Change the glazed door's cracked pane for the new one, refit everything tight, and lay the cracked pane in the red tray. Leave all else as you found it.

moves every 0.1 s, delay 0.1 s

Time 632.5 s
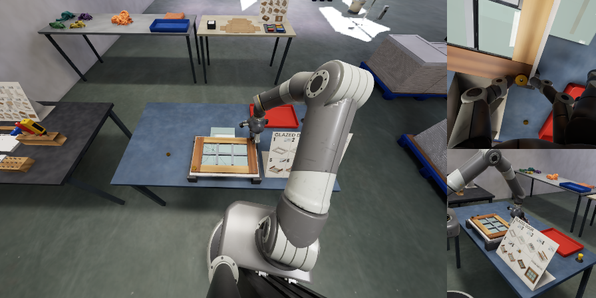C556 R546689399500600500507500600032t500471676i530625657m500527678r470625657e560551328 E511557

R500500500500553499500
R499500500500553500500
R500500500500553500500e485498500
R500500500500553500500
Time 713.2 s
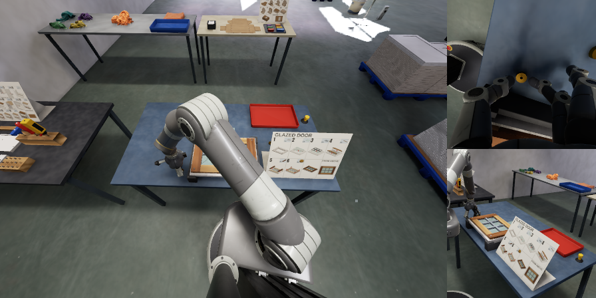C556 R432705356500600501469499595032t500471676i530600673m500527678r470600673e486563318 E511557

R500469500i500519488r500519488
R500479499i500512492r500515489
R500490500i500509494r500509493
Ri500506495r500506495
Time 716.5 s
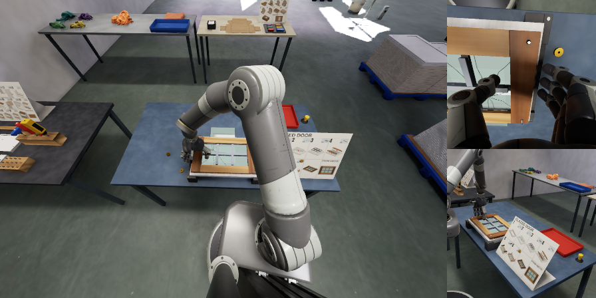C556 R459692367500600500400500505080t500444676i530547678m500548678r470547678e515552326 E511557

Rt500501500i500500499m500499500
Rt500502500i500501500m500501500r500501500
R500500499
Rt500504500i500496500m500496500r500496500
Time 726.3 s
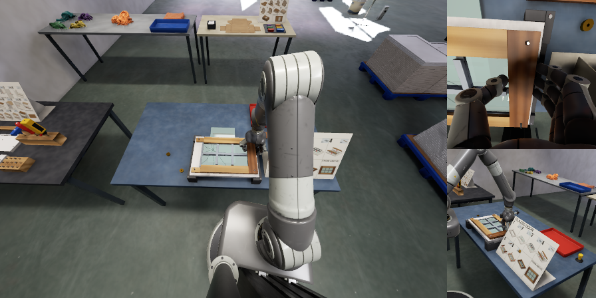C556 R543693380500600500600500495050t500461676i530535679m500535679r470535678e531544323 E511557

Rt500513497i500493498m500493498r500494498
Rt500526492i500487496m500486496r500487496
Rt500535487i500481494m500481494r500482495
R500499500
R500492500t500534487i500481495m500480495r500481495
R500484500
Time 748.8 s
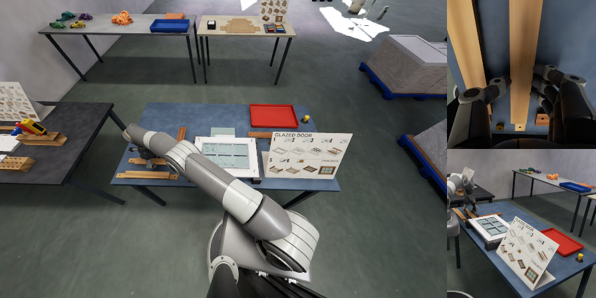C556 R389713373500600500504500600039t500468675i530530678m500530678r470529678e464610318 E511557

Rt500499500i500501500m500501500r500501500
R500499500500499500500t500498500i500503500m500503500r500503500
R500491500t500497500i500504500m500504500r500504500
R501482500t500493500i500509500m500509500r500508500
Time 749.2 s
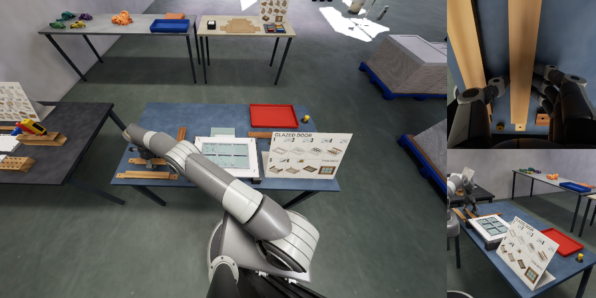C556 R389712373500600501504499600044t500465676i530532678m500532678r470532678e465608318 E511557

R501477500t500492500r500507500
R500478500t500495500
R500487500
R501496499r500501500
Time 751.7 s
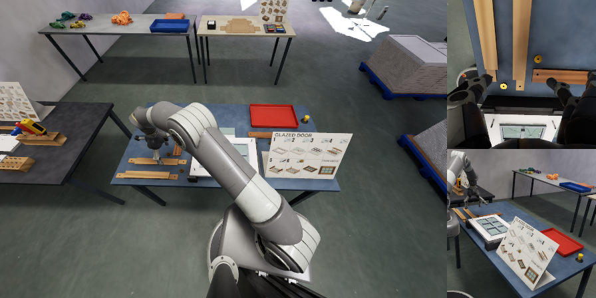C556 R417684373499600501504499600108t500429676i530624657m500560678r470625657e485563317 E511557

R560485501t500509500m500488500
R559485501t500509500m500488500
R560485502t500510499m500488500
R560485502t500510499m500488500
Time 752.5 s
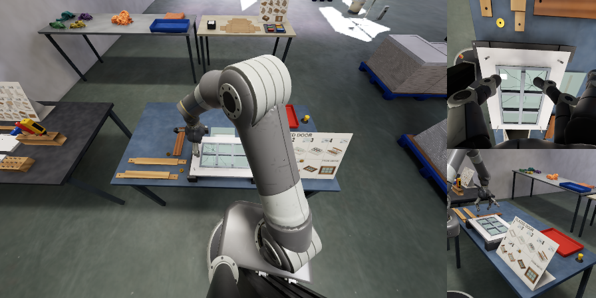C556 R471671373499600501505499600059t500449676i530624657m500531678r470625657e516537309 E511557

R560485501t500512500
R554493502t500512500
R544511502t500512500
R529524501t500506499i500498502m500488497r500498502
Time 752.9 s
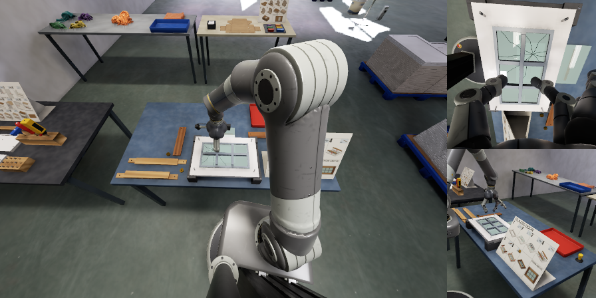C556 R496667374499600501505499600043t500463676i530624657m500529678r470625657e526533306 E511557

R513527500t500502500i500501500m500499500r500500501
R503521500t500506499i500499501m500494499r500499501
Rt500502500i500500499m500506501r500500499
R500501500i500501499m500504501
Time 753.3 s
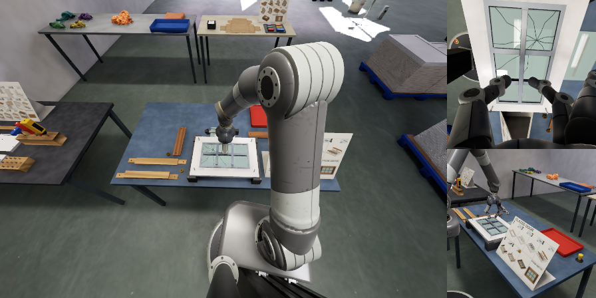C556 R501677373500600500505500600032t500469675i530623659m500524677r470623658e526536311 E511557

Ri500505496r500504497
Ri500505496r500503497
R500505500i500502498r500504496
R500514500
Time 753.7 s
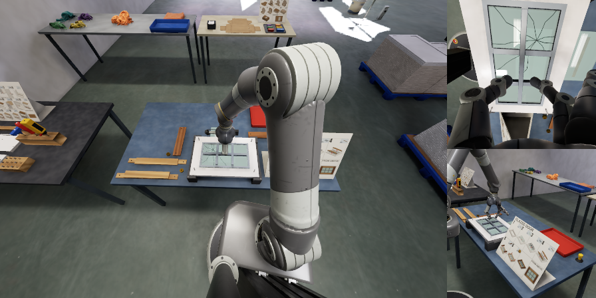C556 R501677373500600501505499600035t500469675i530625656m500528678r470623658e526536311 E511557

R500523500r500501499
R500528500i500502498
R500527500500500500500t500504500i500502498m500495500
R500520500
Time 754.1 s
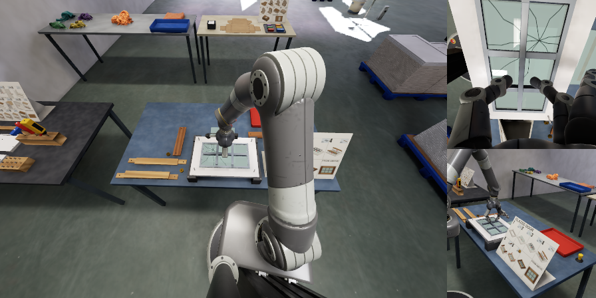C556 R501688373500600500505500600035t500469675i530622659m500528678r470625657e524541318 E511557

R500511500m500495500
R500504499t500504501m500495500
Rt500504501m500495500
Rt500504500m500495500
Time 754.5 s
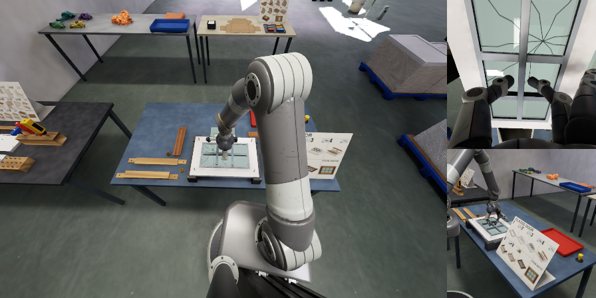C556 R501692373500600500505500600024t500474676i530622660m500522678r470625657e523543320 E511557

Rt500506500m500495500
Rt500506500m500495500
Rt500505500m500495500
Rt500505500m500499500
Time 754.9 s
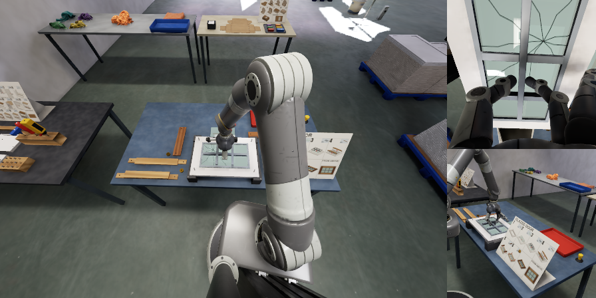C556 R501692373500600500505500600013t500480676i530622660m500516679r470625657e523543320 E511557

Rt500503500
Rt500506497i500502498m500489495r500498502
Rt500513494i500498501m500477490r500494505
Rt500518491i500494505m500469484r500493506
Ri500493506m500471486r500492506
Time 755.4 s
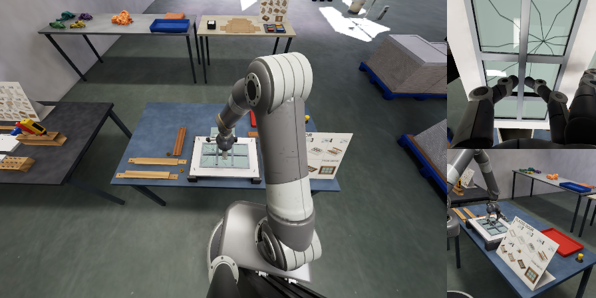C556 R501692373500600500505500600008t500483676i530618663m500514678r470621660e523543320 E511557

R500495500t500518492i500494504r500492506
R500486500i500495503r500492506
R500479500i500495503r500492505
R500474500i500493504r500492505
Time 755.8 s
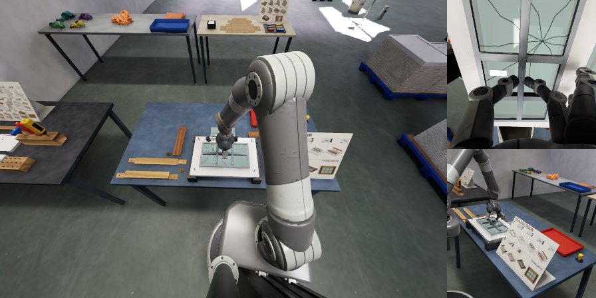C556 R501688373500600500505500600008t500483675i530610669m500514678r470612667e524540316 E511557

R497470500i500492505r500492505
R489464499i500493504r500492505
R474468497i500494503r500492504
R455486494r500493503
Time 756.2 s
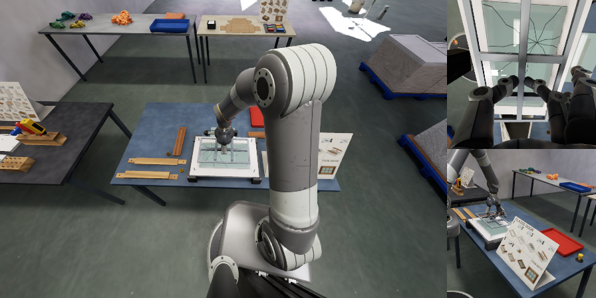C556 R498674373500600501505499600008t500483675i530602673m500514678r470602673e524534308 E511557

R441502493i500497501r500495502
R437506493i500497501r500496502
R438505492i500496501
R440505492
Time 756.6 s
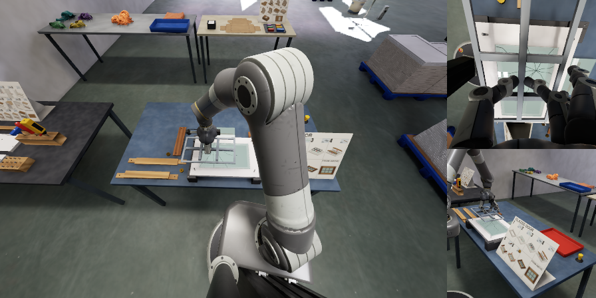C556 R472674370501600500505500600008t500483675i530597675m500514678r470595676e512539310 E511557

R439505492
R439505493
R439505492
R439505492
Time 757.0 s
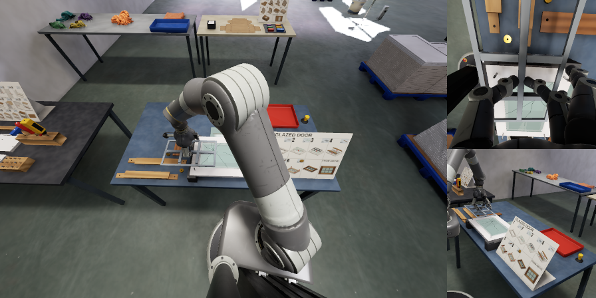C556 R445677368501600500505500600008t500483675i530594676m500514678r470594676e497548312 E511557

R439505492
R439505493
R439504493
R440504492
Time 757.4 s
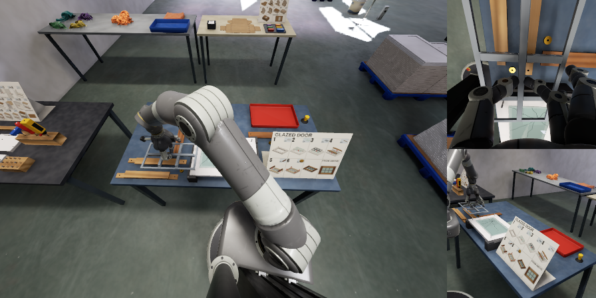C556 R417679365501600500505500600008t500483675i530594676m500514678r470594676e482562313 E511557

R442506492
R447509494
R453514495
R467531497
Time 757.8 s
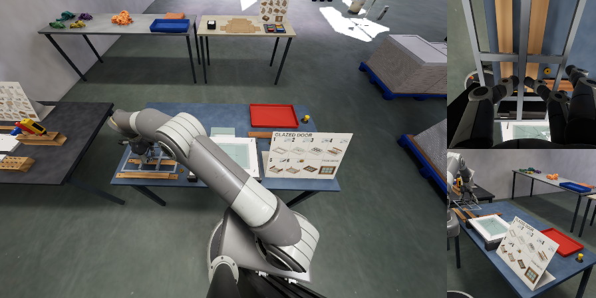C556 R392682362501600500505500600008t500483675i530594676m500514678r470594676e467582311 E511557

R482548499
R493549500
R499540501
R501527501
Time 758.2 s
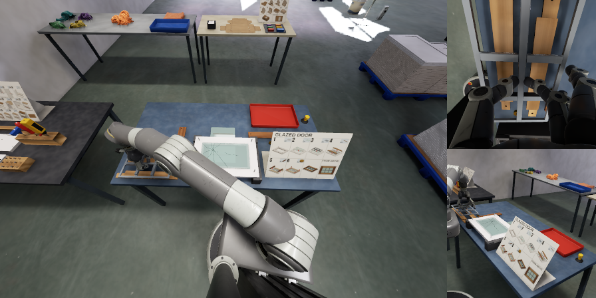C556 R384702361501600500505500600008t500483675i530594676m500514678r470594676e462599312 E511557

R501516501
R501507501
hold
hold
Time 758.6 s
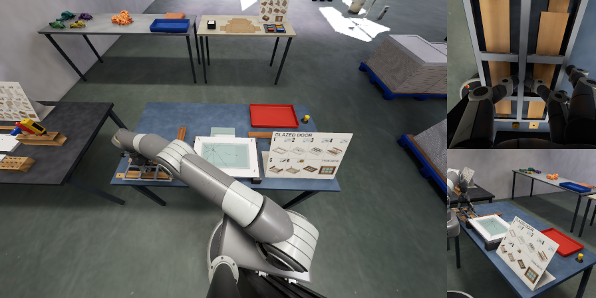C556 R384708361500600500505500600008t500483675i530594676m500514678r470594676e462602313 E511557

hold
R500500500t500513494m500478490
Rt500505498m500492497
Rt500499500m500501500
R500499500t500498500m500502500
R500494500t500497500m500503500
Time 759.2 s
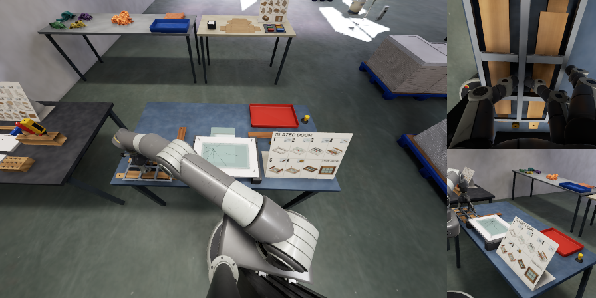C556 R384708361500600500505500600011t500481676i530594676m500516678r470594676e462602313 E511557

R501487500t500496500m500504500
R501479500t500492500i500514493m500508500r500515492
R501475500t500494500i500520489r500517491
R500478500r500517490
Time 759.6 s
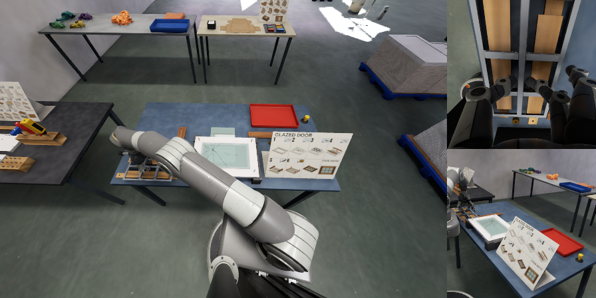C556 R384701361500600500505500600022t500476676i530601673m500521678r470601673e463596312 E511557

R500485499i500514490r500516489
R500493499i500511492r500514490
R501498500i500509493r500510492
Ri500506495
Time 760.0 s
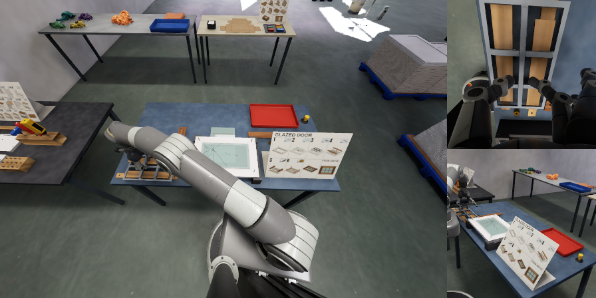C556 R384696361500600500505500600028t500473676i530620661m500524678r470622660e463593312 E511557

Rr500503498
R500499500 B501500499
Rr500502498 B507500493
B520500483
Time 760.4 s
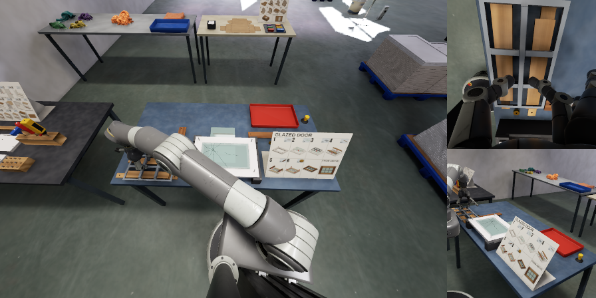C556 R384695361500600500505500600028t500473676i530624657m500525678r470624658e464593313 E511557

B534499471
R502501505 B545498460
B553498454
B558497452
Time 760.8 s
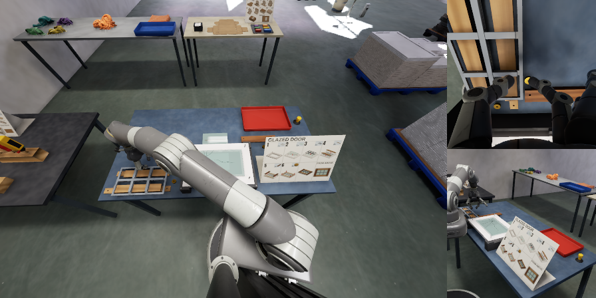C556 R385696362500600501505499600028t500473676i530624657m500525678r470625657e465593316 E511557

B558497450
B555498453
B548498460
B538499467
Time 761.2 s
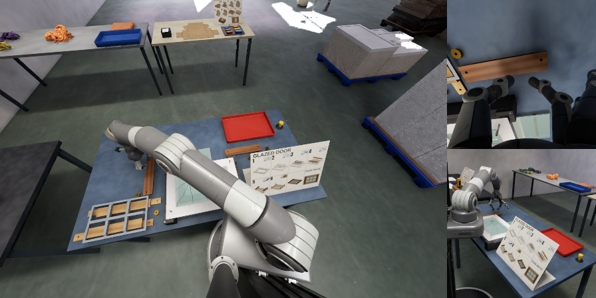C556 R384696361500600500505500600028t500473676i530624657m500525678r470625657e465594315 E511557

B526499478
B512500490
R499499496
hold
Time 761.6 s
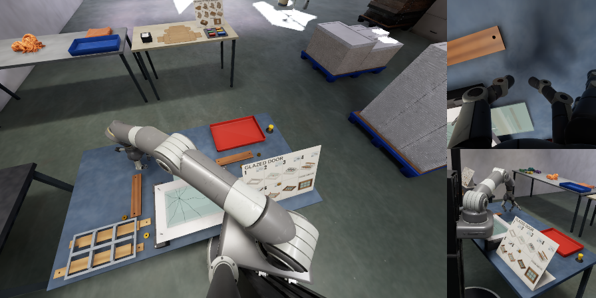C556 R384696361500600499505501600028t500473676i530624657m500525678r470625657e463593311 E511557

hold
hold
R501489500t500493500m500507500
R504478500t500485500m500515500
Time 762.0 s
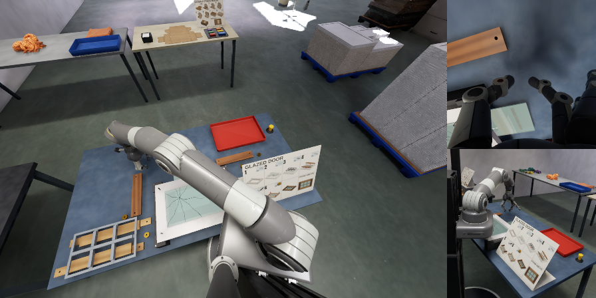C556 R384695361500600500505500600028t500473676i530624657m500525678r470625657e463592311 E511557

R520472507t500485500m500515500
R537475514500499500500
R547483519
R553493521499499500500
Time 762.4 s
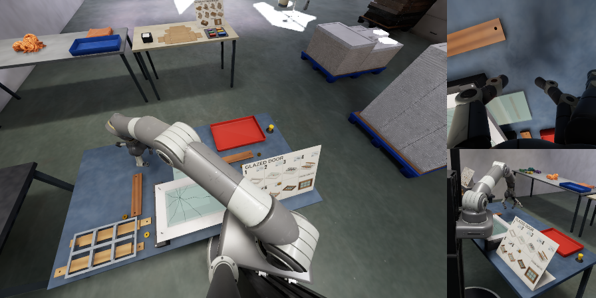C556 R395684365499600501504499600058t500459676i530624657m500540678r470625657e473575313 E511557

R555498522499498499500
R556497522
R556497521500499499500
R556497522
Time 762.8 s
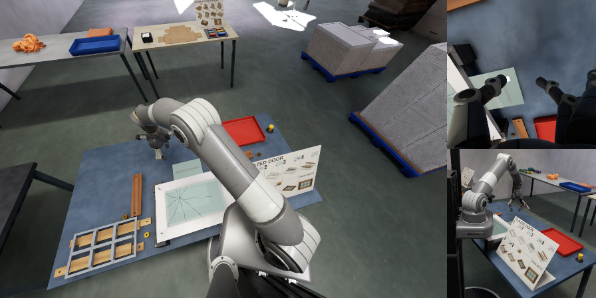C556 R420683375500600500502500600060t500458676i530624657m500541678r470625657e486563318 E511557

R556498522499499500500
R555498522499498500500
R555497522
R555497521500499499500
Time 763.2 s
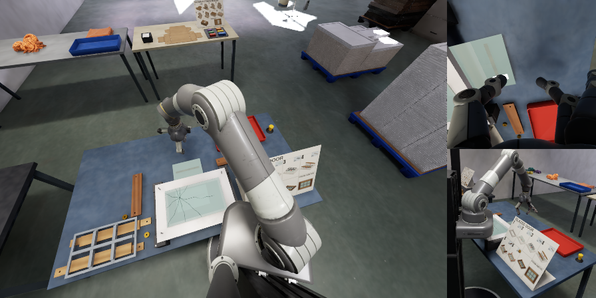C556 R445682384499600500499500600060t500458676i530624657m500541678r470625657e500556322 E511557

R555498521500499499500
R555498522500499500500
R555498522500499500500
R556498522500499499500
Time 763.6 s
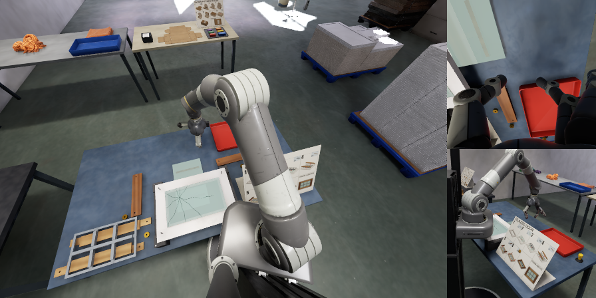C556 R470681393499600500498500600060t500458676i530624657m500541678r470625657e513552326 E511557

R555497522500499499500
R555498522500499500500
R555498522500499500500
R556498522500498500500
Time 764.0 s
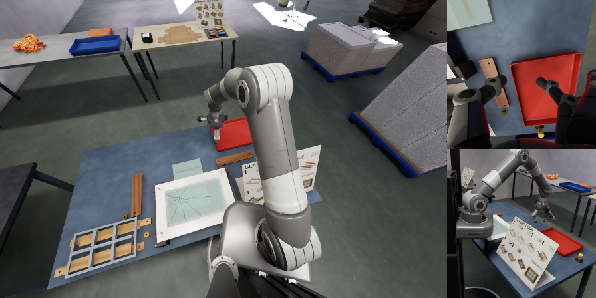C556 R495680403499600500496500600060t500458676i530624657m500541678r470625657e525552329 E511557

R555498521
R555498521500499499500
R555497522500499499500
R555498522500499500500
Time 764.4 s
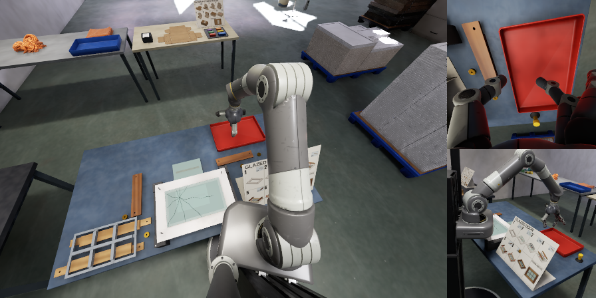C556 R520679412500600500493500600060t500458676i530624657m500541678r470625657e537554333 E511557

R556499522500499500500
R556498522500499500500
R555498522500499500500
R555498522501499500500
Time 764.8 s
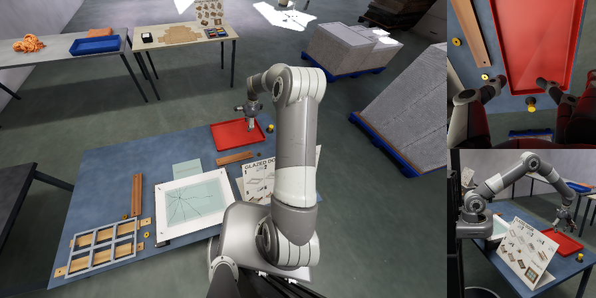C556 R545678421499600500491500600060t500458676i530624657m500541678r470625657e548560337 E511557

R555498521501499499500
R556498521500498499500
R555498522
R553501522501499500500
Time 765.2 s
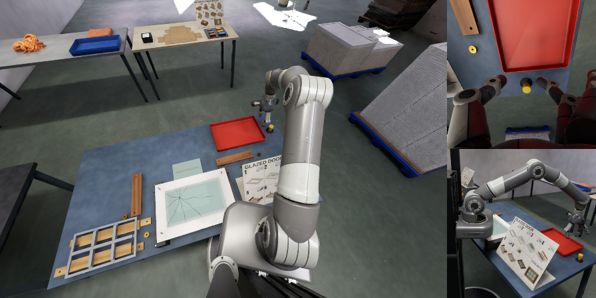C556 R571677431500600499489501599060t500458676i530624657m500541678r470625657e560570342 E511557

R543514517
R530528511
R514531506
R503525503
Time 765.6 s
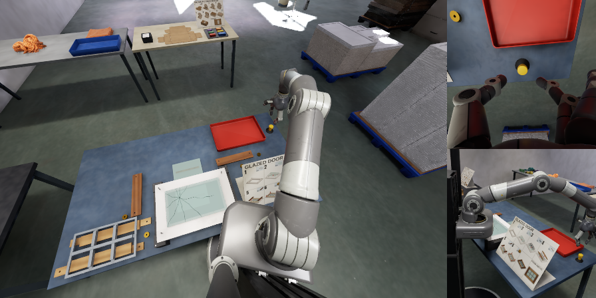C556 R588685437500600499488500599060t500458676i530624657m500541678r470625657e566585347 E511557

R499513500
R499504500
hold
hold
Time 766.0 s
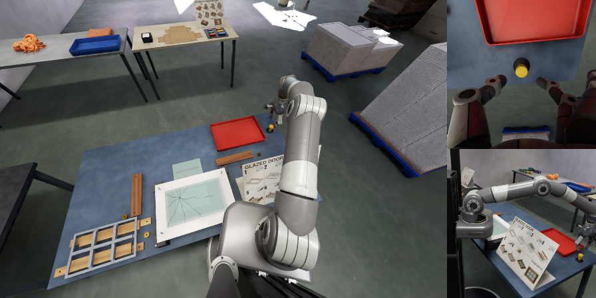C556 R588690437500600500488500599060t500458676i530624657m500541678r470625657e566586347 E511557

R500510500500499500500
R501520500
R502527500
R502528500t500504500m500496500
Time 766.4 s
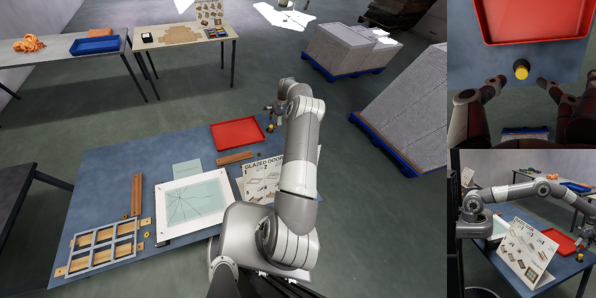C556 R588696437500600500487500599060t500458676i530624657m500541678r470625657e567591348 E511557

R501523500500500500500t500505500m500495500
R500515500m500495500
R500506500t500505500m500495500
R500501500t500505500m500495500
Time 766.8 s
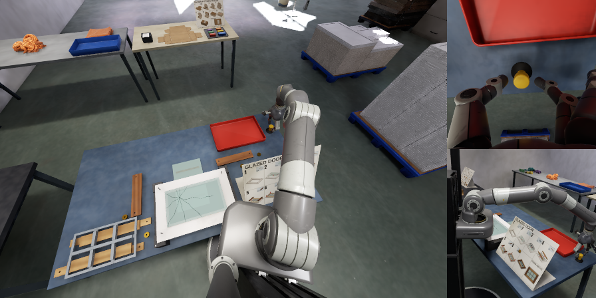C556 R588705437500600499487500599052t500461676i530624657m500536678r470625657e567596350 E511557

Rt500505500m500495500
Rt500505500m500495500
Rt500505500m500495500
Rt500505500m500495500
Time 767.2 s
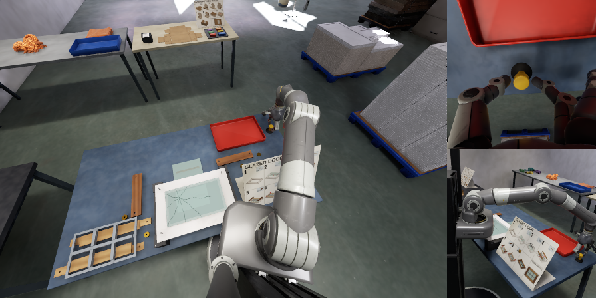C556 R588705437500600500487500599040t500467676i530624657m500530678r470625657e567596350 E511557

Rt500505500m500495500
Rt500505500m500495500
Rt500505500m500495500
Rt500501500m500498499
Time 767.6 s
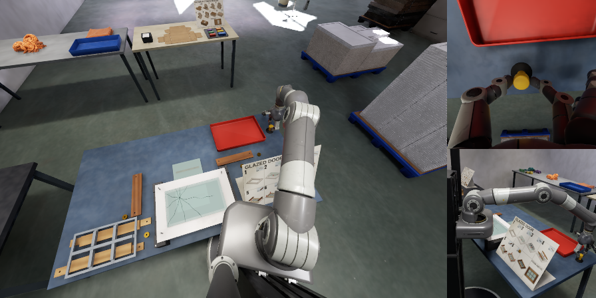C556 R588705437500600500487500599030t500472676i530624657m500526679r470625657e567596350 E511557

Rt500512496i500497503m500480493r500496503
Rt500524490i500494505m500462482r500493506
R500498500t500533484i500493506m500452472r500493506
R500489500i500492506m500453473r500492506
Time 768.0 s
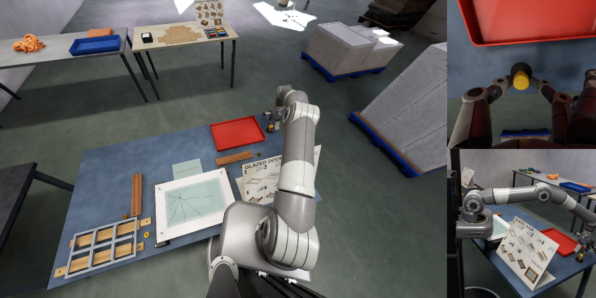C556 R588705437500600500487500599026t500474675i530619661m500523678r470619662e567596350 E511557

R499477499t500533485i500492506m500452473r500492506
R495463495t500532485i500492506r500492506
R489457488i500492505r500492505
R479467478i500492505m500452472r500492505
